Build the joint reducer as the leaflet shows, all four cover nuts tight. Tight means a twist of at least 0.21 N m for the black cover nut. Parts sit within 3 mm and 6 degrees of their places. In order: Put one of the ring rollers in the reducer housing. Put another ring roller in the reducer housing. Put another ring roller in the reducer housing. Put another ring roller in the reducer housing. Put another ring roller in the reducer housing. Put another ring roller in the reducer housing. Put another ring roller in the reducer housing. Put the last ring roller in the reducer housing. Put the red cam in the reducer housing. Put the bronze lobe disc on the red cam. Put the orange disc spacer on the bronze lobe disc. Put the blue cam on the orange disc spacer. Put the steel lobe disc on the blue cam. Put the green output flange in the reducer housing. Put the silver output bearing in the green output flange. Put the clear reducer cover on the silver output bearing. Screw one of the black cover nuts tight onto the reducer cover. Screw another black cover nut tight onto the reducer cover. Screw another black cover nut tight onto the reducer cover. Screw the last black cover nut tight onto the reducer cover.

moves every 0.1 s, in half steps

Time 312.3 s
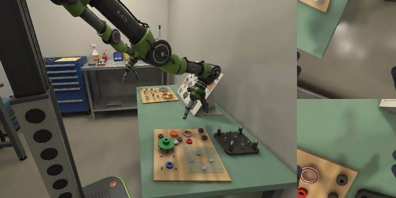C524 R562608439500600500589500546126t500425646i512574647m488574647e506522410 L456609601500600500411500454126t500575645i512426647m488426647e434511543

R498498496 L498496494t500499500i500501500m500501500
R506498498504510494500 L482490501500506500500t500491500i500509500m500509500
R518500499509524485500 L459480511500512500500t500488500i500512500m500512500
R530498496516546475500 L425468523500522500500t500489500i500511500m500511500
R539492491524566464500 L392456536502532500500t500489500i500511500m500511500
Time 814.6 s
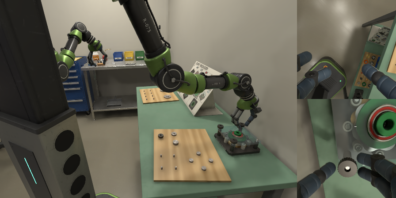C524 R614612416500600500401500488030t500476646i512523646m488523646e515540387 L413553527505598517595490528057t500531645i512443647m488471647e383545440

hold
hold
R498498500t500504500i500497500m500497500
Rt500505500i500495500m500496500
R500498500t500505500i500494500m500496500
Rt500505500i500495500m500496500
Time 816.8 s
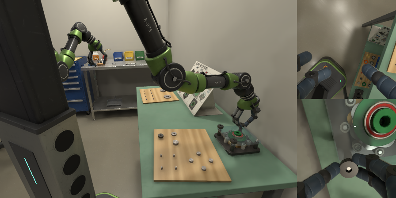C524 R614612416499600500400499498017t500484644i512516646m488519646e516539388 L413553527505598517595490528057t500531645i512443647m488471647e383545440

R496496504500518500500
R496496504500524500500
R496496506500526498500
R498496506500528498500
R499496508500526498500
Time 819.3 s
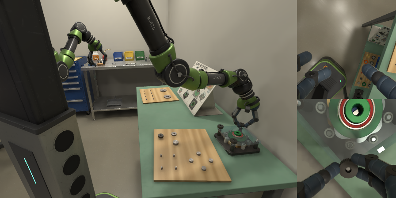C524 R614612415498600499411499545016t500483644i512515646m488519646e520537392 L413553527505598517595490528057t500531645i512443647m488471647e383545440

R503494510502526498500
R503496510502526498500
R505496510502520498500
hold
hold
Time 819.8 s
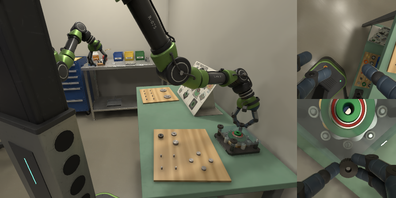C524 R614612415499600499417499556017t500483644i512515646m488519646e522536393 L413553527505598517595490528057t500531645i512443647m488471647e383545440

R498498500500498500500
hold
hold
hold
hold
hold
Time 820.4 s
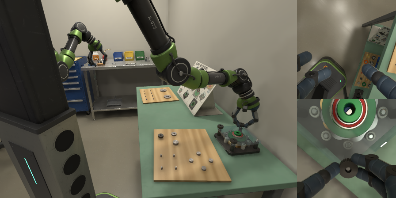C524 R614612415499600499416499554016t500483644i512515646m488519646e522536393 L413553527505598517595490528057t500531645i512443647m488471647e383545440

R498498498500500500500
hold
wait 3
Rt500514495i500489496m500486495
Rt500501500i500499500m500498500
Rt500499500i500501500m500501500
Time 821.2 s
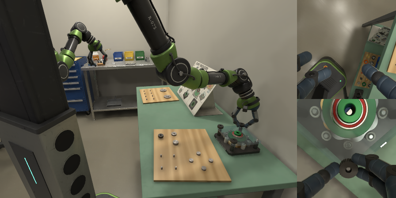C524 R614612415498600499416499554020t500481645i512516646m488520646e522536393 L413553527505598517595490528057t500531645i512443647m488471647e383545440

Rt500498500i500502500m500502500
Rt500497500i500503500m500503500
Ri500503500
Rt500497500i500503500m500502500
Rm500500499
Rt500500499i500502500m500499500
Rm500499500
Rm500499500
hold
Ri500499500
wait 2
R498498500t500497501i500504500m500502500
Rt500496501i500505500
Rt500496501
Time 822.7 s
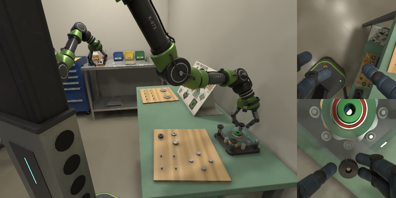C524 R614612415498600499416499554029t500477644i512522646m488524646e522536393 L413553527505598517595490528057t500531645i512443647m488471647e383545440

R498494500
R498488500m500501501
R496476500
R474466498502502500500
R430462497502506500500
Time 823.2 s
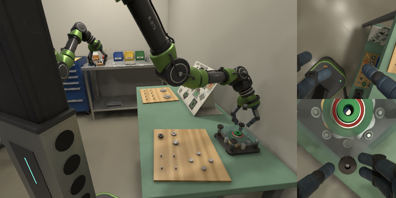C524 R613609416499600499416499554033t500474645i512525646m488525647e520537393 L413553527505598517595490528057t500531645i512443647m488471647e383545440

R383468494500508498500
R353480494500508498500
R339490493500508500500
R333498494500510500500
R333504494500510502500
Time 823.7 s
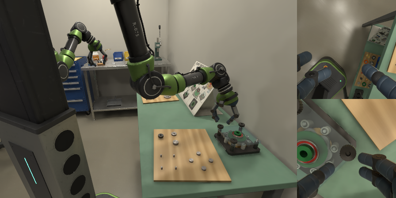C524 R585605415500600500420500559033t500474645i512525646m488525647e495546384 L413553527505598517595490528057t500531645i512443647m488471647e383545440

R335510493500510500500
R337514493500510500500
R337518493500510500500
R337522491500510502500
R337524491502510502500
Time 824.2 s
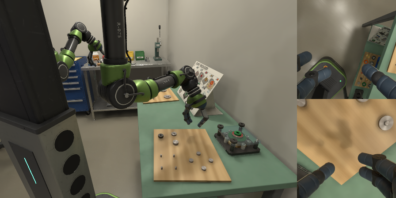C524 R551608414501600500424501565033t500474645i512525646m488525647e472546369 L413553527505598517595490528057t500531645i512443647m488471647e383545440

R339526493502510502500
R339526493502508502500
R351524492500508502500
R379520492500506502500
R415512494500506502500
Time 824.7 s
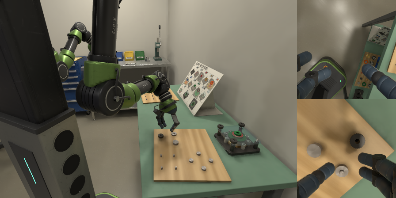C524 R519613413501600500428501570033t500474645i512525646m488525647e467542349 L413553527505598517595490528057t500531645i512443647m488471647e383545440

R454508495
R480504497
hold
hold
hold
hold
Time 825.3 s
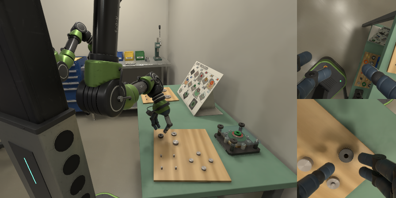C524 R513614413500600500429500571033t500474645i512525646m488525647e469541347 L413553527505598517595490528057t500531645i512443647m488471647e383545440

hold
hold
R502500498
hold
hold
R500500498
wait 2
R498504494500498498500
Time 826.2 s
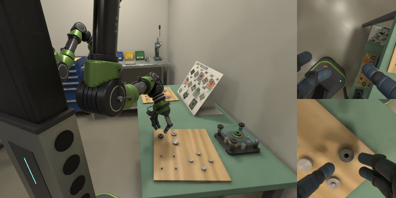C524 R513614413500600500429500571033t500474645i512525646m488525647e469541347 L413553527505598517595490528057t500531645i512443647m488471647e383545440

R497508492
R495520492
R498528496500498500500
R498536498
R500536498
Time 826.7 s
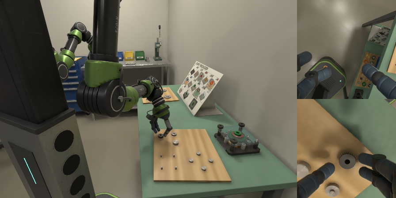C524 R513619412501600500428501570033t500474645i512525646m488525647e469541347 L413553527505598517595490528057t500531645i512443647m488471647e383545440

R500530498
R500520498
hold
hold
hold
Rt500503501i500497501m500495500
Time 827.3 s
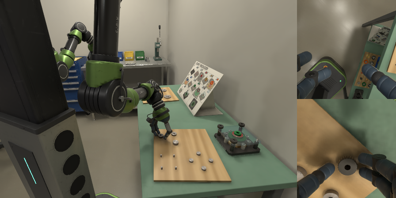C524 R513622412501600500428500570033t500474645i512525646m488525647e470542348 L413553527505598517595490528057t500531645i512443647m488471647e383545440

Rt500504501i500496501m500494500
Rt500504500i500496500
Rt500505500i500494500m500494500
Rt500505500i500494500m500494500
Rt500505500i500495500m500494500
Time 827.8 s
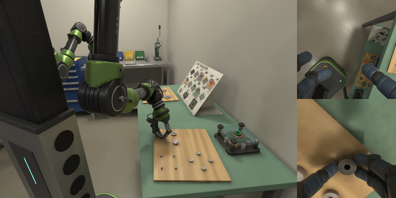C524 R513622412501600500428500570021t500480646i512519647m488518647e470542348 L413553527505598517595490528057t500531645i512443647m488471647e383545440

Rt500502499i500498499m500498499
R500496498t500505498i500496498m500496498
R500488498t500508497i500494498m500494497
R502474498t500508497
R508462495t500508497i500494498m500494498
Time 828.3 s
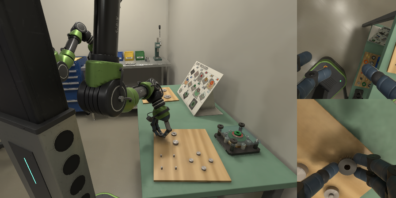C524 R513620412501600500428500570019t500481645i512518647m488517647e469542347 L413553527505598517595490528057t500531645i512443647m488471647e383545440

R529456490500502500500
R559456484502504500500m500493498
R599460475502506500500
R630466469500508500500
R652468463500510500500
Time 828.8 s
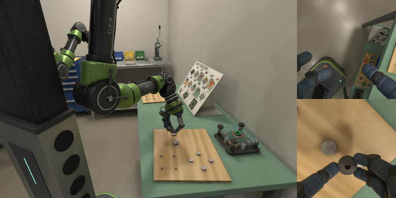C524 R530612408500600501431499572019t500481645i512519647m488516647e463543353 L413553527505598517595490528057t500531645i512443647m488471647e383545440

R662470461500510500500
R666470458500510498500
R665470456500510498500
R665472456500510498500
R666476458500510498500
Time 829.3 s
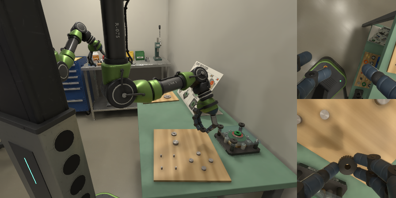C524 R565606400499600502436498577019t500481645i512519647m488516647e474547373 L413553527505598517595490528057t500531645i512443647m488471647e383545440

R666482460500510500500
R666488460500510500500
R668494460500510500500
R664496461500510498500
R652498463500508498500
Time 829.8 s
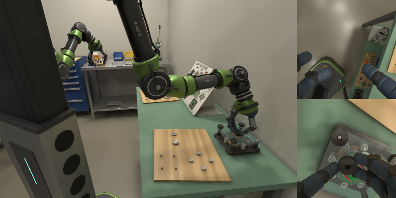C524 R599605392498600502442497581019t500481645i512519647m488516647e503544383 L413553527505598517595490528057t500531645i512443647m488471647e383545440

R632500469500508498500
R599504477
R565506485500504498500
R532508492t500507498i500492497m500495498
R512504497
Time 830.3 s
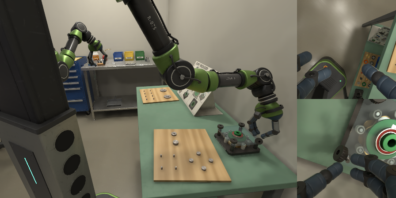C524 R617606388498600502445497583008t500487643i512513645m488512645e523537385 L413553527505598517595490528057t500531645i512443647m488471647e383545440

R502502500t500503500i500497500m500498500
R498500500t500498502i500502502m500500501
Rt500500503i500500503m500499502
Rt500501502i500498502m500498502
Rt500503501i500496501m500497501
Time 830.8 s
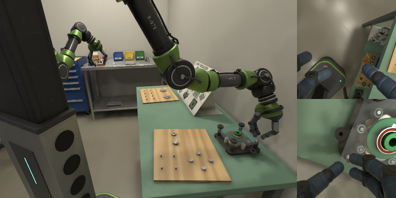C524 R617607388499600502445498583006t500488646i512512647m488510647e524536385 L413553527505598517595490528057t500531645i512443647m488471647e383545440

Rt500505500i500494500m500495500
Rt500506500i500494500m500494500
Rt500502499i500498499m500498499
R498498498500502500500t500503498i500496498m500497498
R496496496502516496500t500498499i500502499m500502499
